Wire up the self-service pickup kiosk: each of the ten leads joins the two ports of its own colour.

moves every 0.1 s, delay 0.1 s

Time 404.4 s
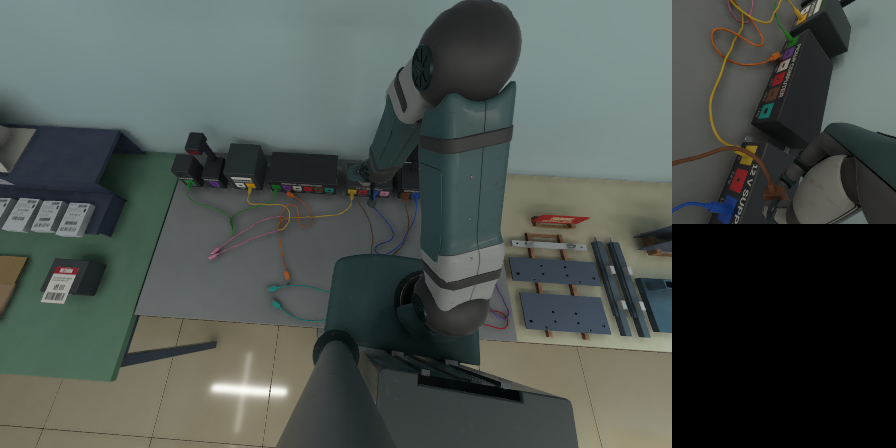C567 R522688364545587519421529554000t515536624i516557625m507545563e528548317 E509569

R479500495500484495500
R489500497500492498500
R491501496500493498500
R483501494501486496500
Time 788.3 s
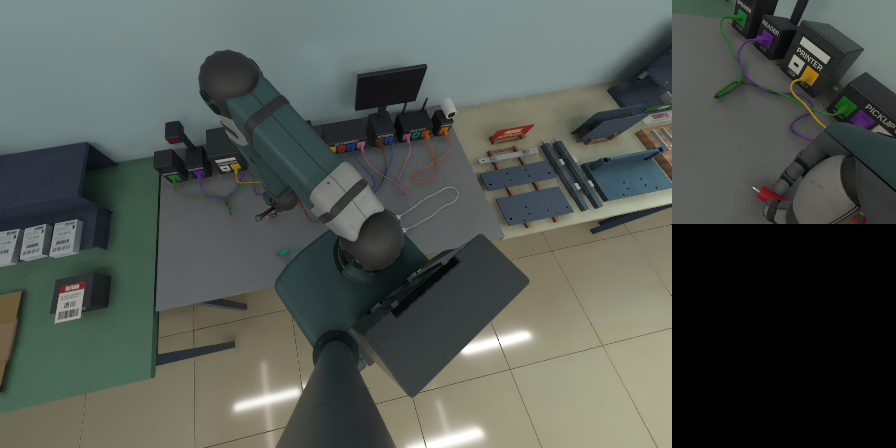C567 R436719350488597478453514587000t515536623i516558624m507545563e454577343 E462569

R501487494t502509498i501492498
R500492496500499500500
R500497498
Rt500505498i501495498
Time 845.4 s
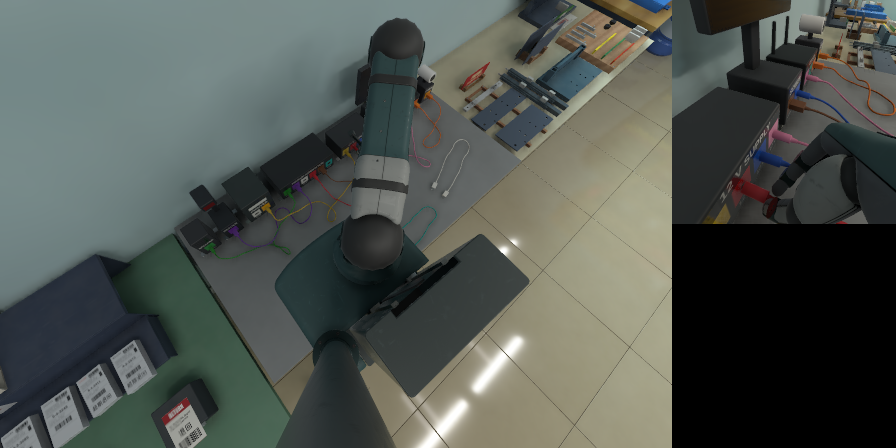C567 R520716417454583531576518563000t515538624i516558625m507543574e523581369 E462569

Rt500500499i500498500
Rt500510497i501492497m500500499
Rt502518494i503485493m500500497
R500500500t502521493i503482492
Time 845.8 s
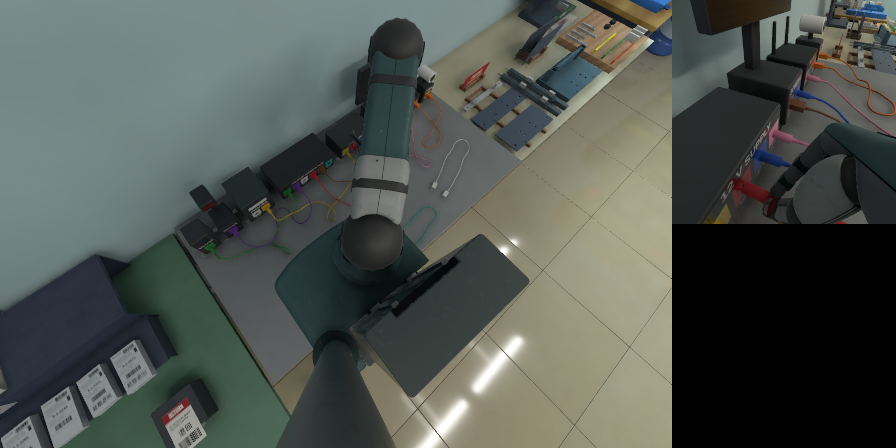C567 R520716417454583531576518563000t515538624i516555626m507543574e522581369 E462569

Rt501513496i502489496m500500497
Rt500506498i501494498m500500497
Rm500500497
Rt500503499i500496498m500500497
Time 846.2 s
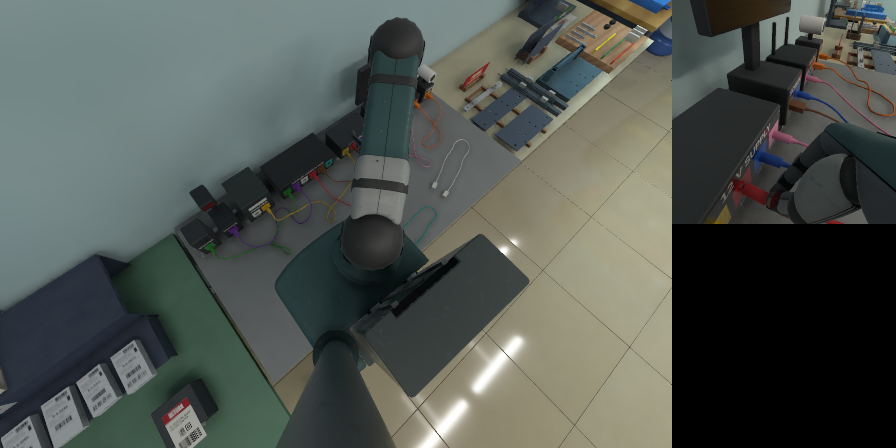C567 R520716417454583531576518563000t516544623i517552625m507543571e523581369 E462569

Rt500504499i500495498m500500499
Rt500505498i501493497
Rt500506498i501492497
R499502501t501507497i502491497
R499502501499499500500t501508497i502490497m500500499
R498501502t501509497i502489496
R497501503t501510496i502488495
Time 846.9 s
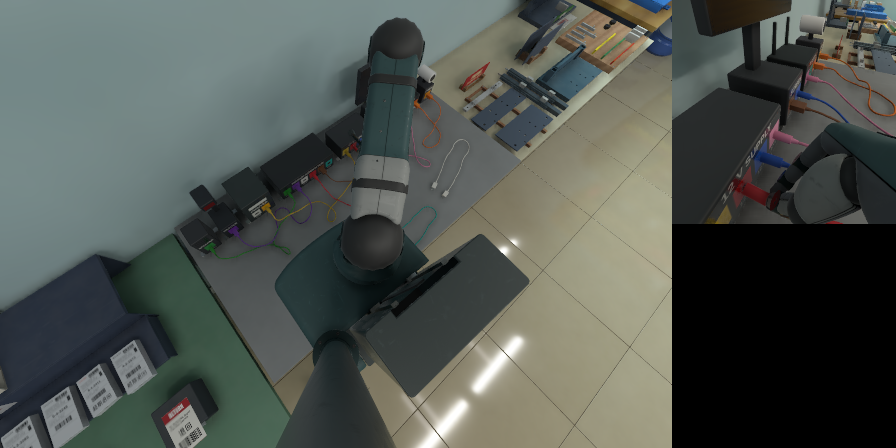C567 R520716417454583531576519563000t515544623i517554625m507544568e522581369 E462569

R496502504m500501499
R496502505500499500500t502509497
R495502506t502504499i500494498
R495503506500499500500t502503499i500496498m500500501
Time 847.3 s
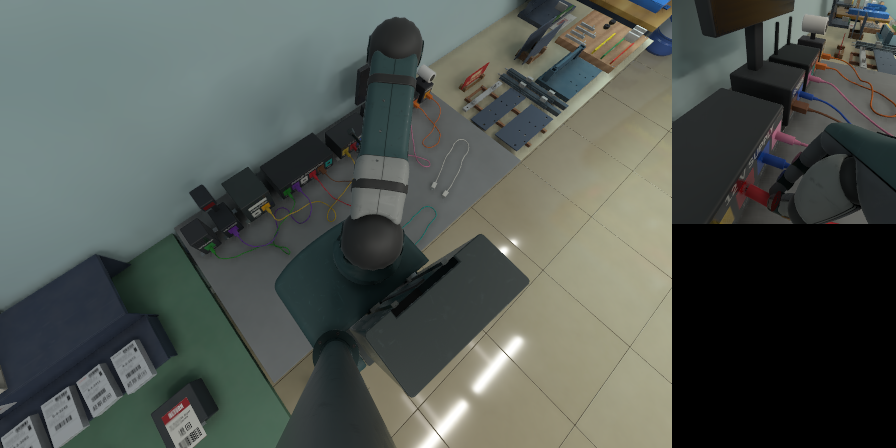C567 R519715418454583530575519563000t514544623i518553625m507544566e522581369 E462569

R495503506t504504499i500495499m500499502
R495504505500499500500t505503499i500496499
R494504503
R496504503
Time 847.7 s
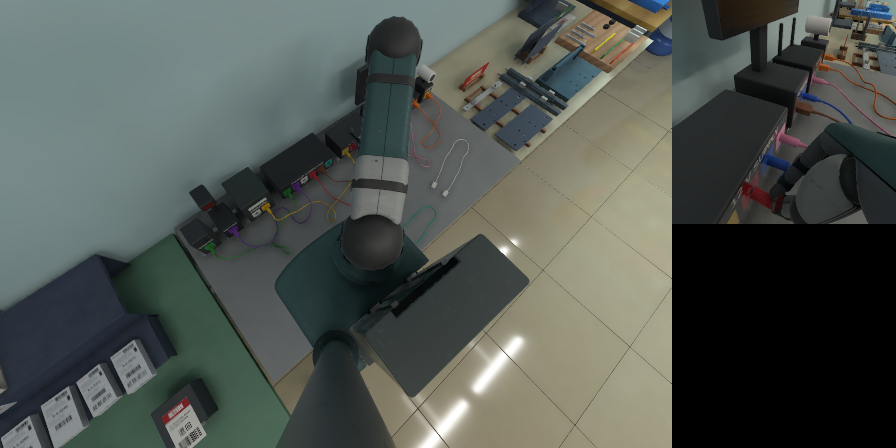C567 R518715419454583530575519564000t509544623i517553625m507544568e521581369 E462569

R498504505
R499504505
R498504504
R497504503
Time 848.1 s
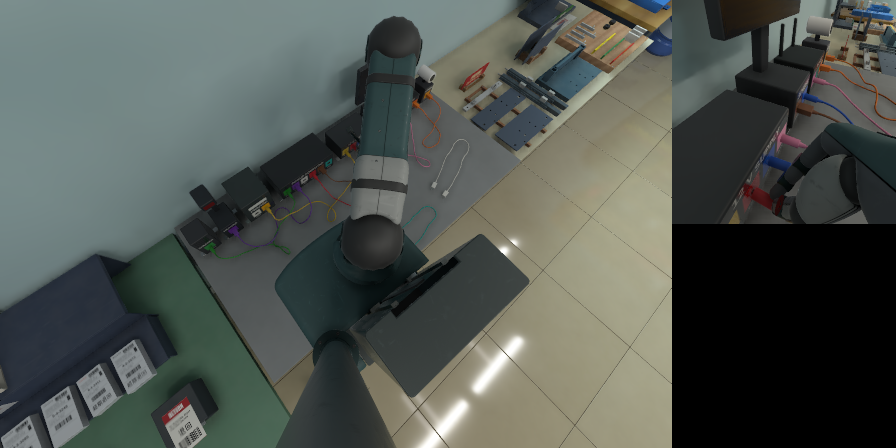C567 R518715419454584529574519564000t508543622i517553625m507544568e521581369 E462569

hold
hold
R496504504
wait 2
R496505505
R495505505
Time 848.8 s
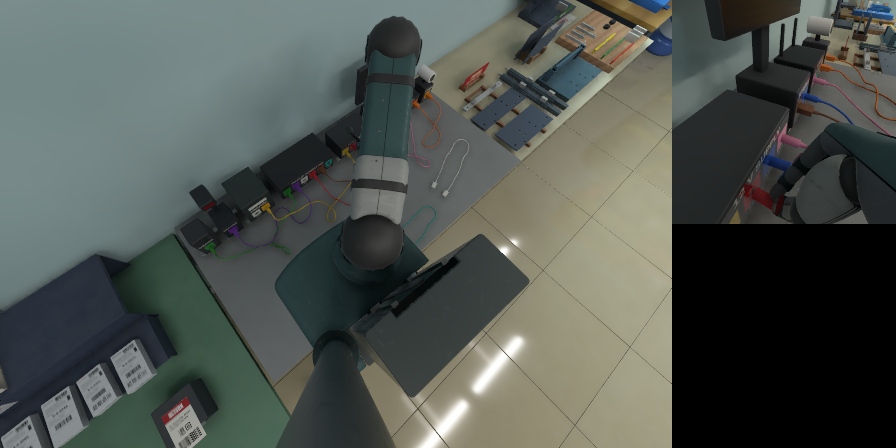C567 R518715419454584529574519564000t508544622i516553625m507544568e521581369 E462569

R495505506
R495505507501499500500
R494505507
R494505507
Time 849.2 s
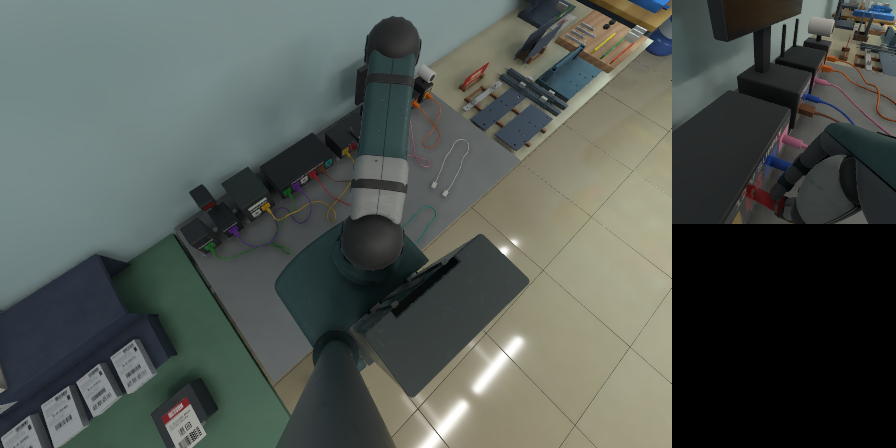C567 R518715420454584529574518565000t506544622i516553625m507544568e520581370 E462569

R494505507t510504500i501494498m500500501
R494505506
R493506505t511506500i501492497m500501500
R495506507
R497506508t511508499i502490496m500500498
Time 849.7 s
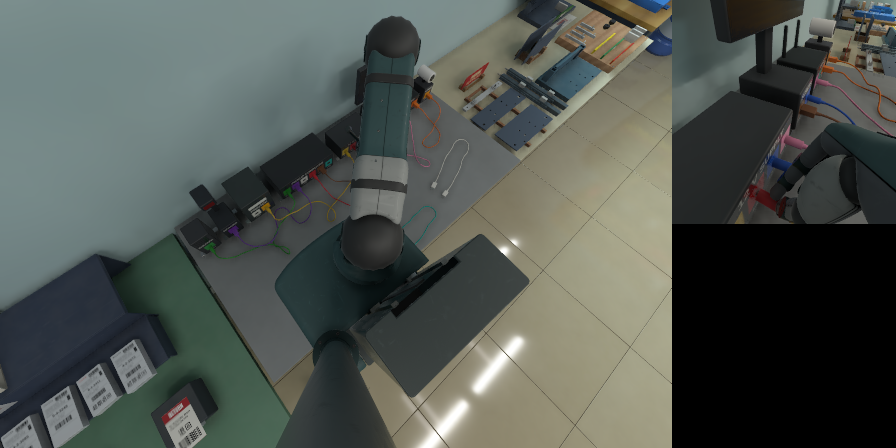C567 R517715420453583529574518565000t504545621i516554625m507544569e520581370 E462569

Rt512509498i502489495
R495506506
Rt512512497i502488495m500500498
hold
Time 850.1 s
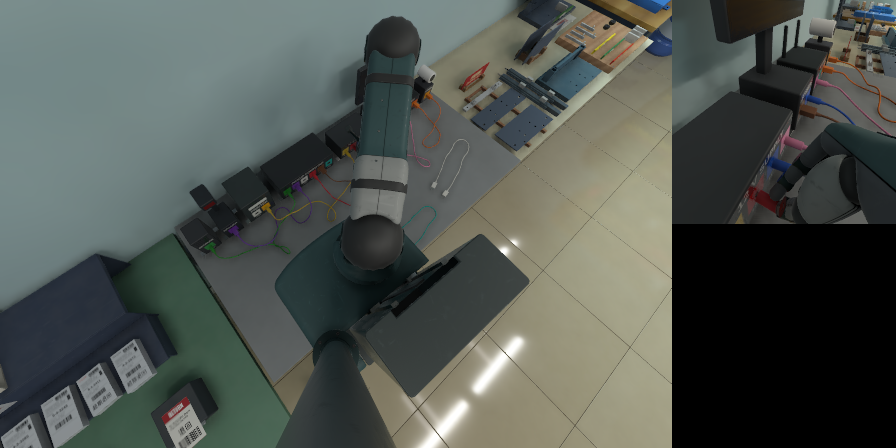C567 R517714421453584529574519565000t504544622i517553625m507544567e520580370 E462569

Rt513513496i503486494
Rt513514495i503485493m500501499
Rt513515495i503484493m500501498
Rt513516494i502483492
R494506506
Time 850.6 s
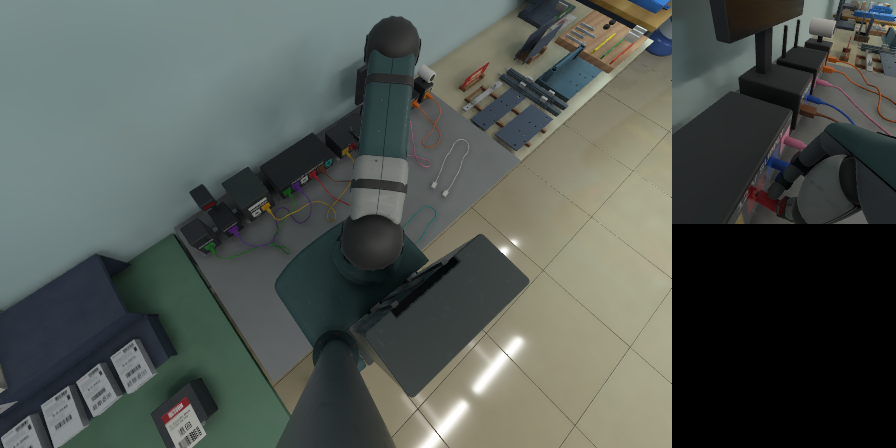C567 R517715421453584529574519565000t504544622i522551624m507545565e520580370 E462569

Rt512514495i499496498m500500499
R497505510
R497505510
R496505510
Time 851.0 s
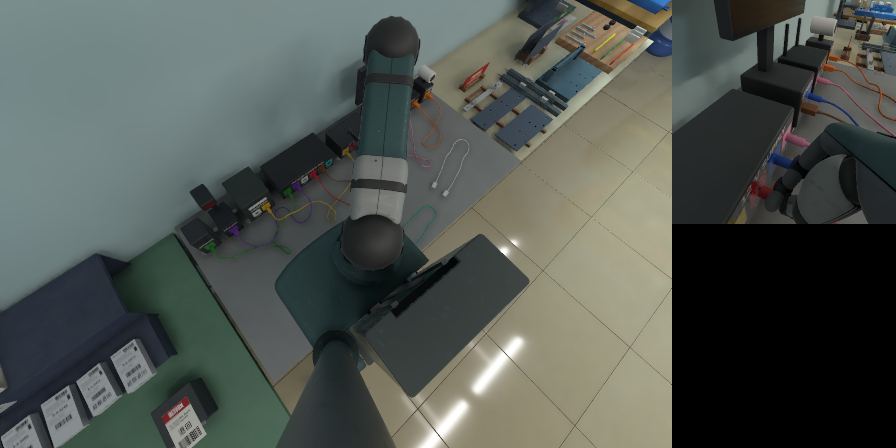C567 R517715420453584529574519565000t504548620i520537618m507545563e520581370 E462569

R496505511501499500500
R496505511
R496505511
Rm500500499
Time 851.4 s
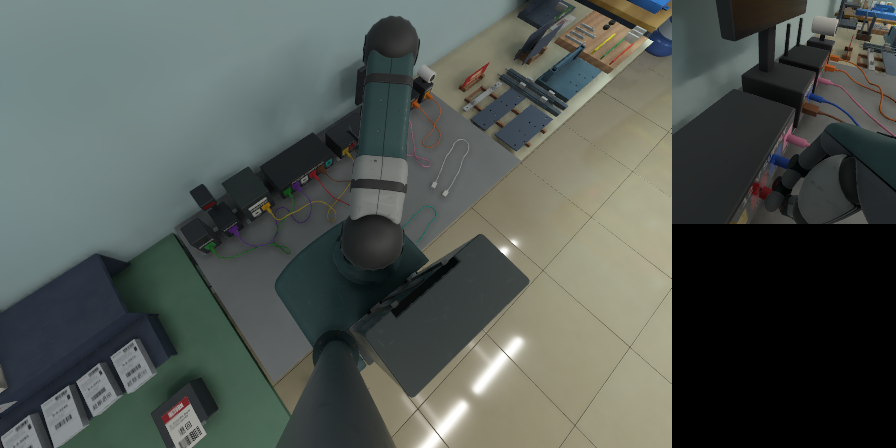C567 R517715421453584528573519565000t503548620i520537618m507545563e520580370 E462569

R495505510
R494505509
R496506510
R499506512t514505500i499506503m500501498
R498505512t513497503i498513506m500501497
